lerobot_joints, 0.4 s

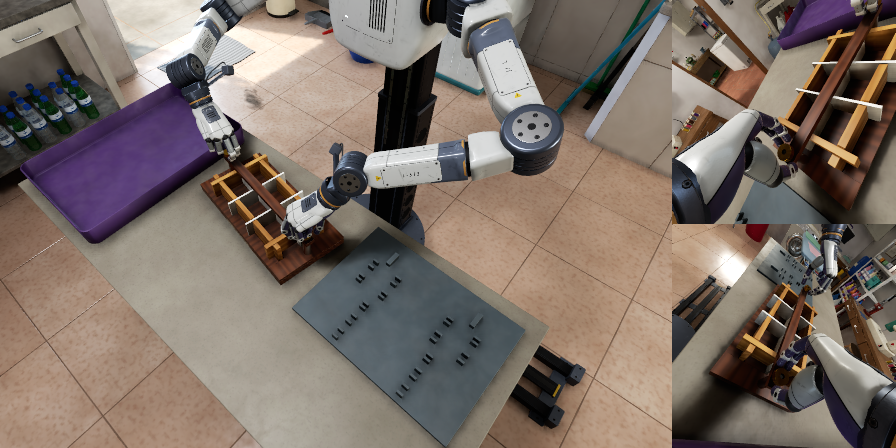R joints 32 51 -44 104 83 -66 -45, 473 -193 114, 0 0 -100, 21 98 0, 31, tips 14 24 124, 24 70 125, 6 70 125, -10 40 66, -21 39 60. L joints 72 52 -98 106 57 -37 26, 532 158 113, -1 0 -100, -76 65 0, 32, tips 15 -23 124, 24 -70 125, 6 -70 125, -10 -40 66, -21 -39 59. Torso joints 843. Base. Camera 907 588 905, -44 -40 -80, -66 75 -1
{"right_j1.pos": 32.2, "right_j2.pos": 50.9, "right_j3.pos": -43.9, "right_j4.pos": 104.0, "right_j5.pos": 82.6, "right_j6.pos": -65.6, "right_j7.pos": -45.0, "right_grip.pos": 32, "right_thumb_x.pos": 14.4, "right_thumb_y.pos": 24.2, "right_thumb_z.pos": 123.8, "right_index_x.pos": 23.5, "right_index_y.pos": 69.8, "right_index_z.pos": 125.0, "right_middle_x.pos": 6.5, "right_middle_y.pos": 70.4, "right_middle_z.pos": 124.7, "right_ring_x.pos": -9.8, "right_ring_y.pos": 40.1, "right_ring_z.pos": 65.8, "right_little_x.pos": -21.1, "right_little_y.pos": 38.9, "right_little_z.pos": 59.9, "left_j1.pos": 72.1, "left_j2.pos": 52.2, "left_j3.pos": -97.9, "left_j4.pos": 105.7, "left_j5.pos": 57.0, "left_j6.pos": -37.5, "left_j7.pos": 26.3, "left_grip.pos": 33, "left_thumb_x.pos": 15.0, "left_thumb_y.pos": -23.3, "left_thumb_z.pos": 124.3, "left_index_x.pos": 24.0, "left_index_y.pos": -70.5, "left_index_z.pos": 125.4, "left_middle_x.pos": 6.4, "left_middle_y.pos": -70.3, "left_middle_z.pos": 125.1, "left_ring_x.pos": -9.7, "left_ring_y.pos": -40.4, "left_ring_z.pos": 66.2, "left_little_x.pos": -21.4, "left_little_y.pos": -38.8, "left_little_z.pos": 59.3, "t1.pos": 843.4, "forward.pos": 0.0, "left.pos": 0.0, "turn_left.pos": 0.0}

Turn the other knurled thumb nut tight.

{"right_j1.pos": 44.4, "right_j2.pos": 41.2, "right_j3.pos": -50.9, "right_j4.pos": 87.4, "right_j5.pos": 94.2, "right_j6.pos": -91.1, "right_j7.pos": -86.9, "right_grip.pos": 27, "right_thumb_x.pos": 15.4, "right_thumb_y.pos": 28.1, "right_thumb_z.pos": 124.8, "right_index_x.pos": 23.5, "right_index_y.pos": 65.8, "right_index_z.pos": 126.0, "right_middle_x.pos": 6.5, "right_middle_y.pos": 66.4, "right_middle_z.pos": 125.7, "right_ring_x.pos": -9.9, "right_ring_y.pos": 39.5, "right_ring_z.pos": 65.9, "right_little_x.pos": -20.9, "right_little_y.pos": 38.8, "right_little_z.pos": 59.9, "left_j1.pos": 55.6, "left_j2.pos": 44.6, "left_j3.pos": -79.6, "left_j4.pos": 111.6, "left_j5.pos": 26.8, "left_j6.pos": -74.4, "left_j7.pos": 76.4, "left_grip.pos": 27, "left_thumb_x.pos": 15.0, "left_thumb_y.pos": -28.3, "left_thumb_z.pos": 124.3, "left_index_x.pos": 24.0, "left_index_y.pos": -65.4, "left_index_z.pos": 125.4, "left_middle_x.pos": 6.4, "left_middle_y.pos": -65.4, "left_middle_z.pos": 125.1, "left_ring_x.pos": -9.7, "left_ring_y.pos": -40.5, "left_ring_z.pos": 66.4, "left_little_x.pos": -21.4, "left_little_y.pos": -38.7, "left_little_z.pos": 59.8, "t1.pos": 844.0, "forward.pos": 0.0, "left.pos": 0.0, "turn_left.pos": 0.0}
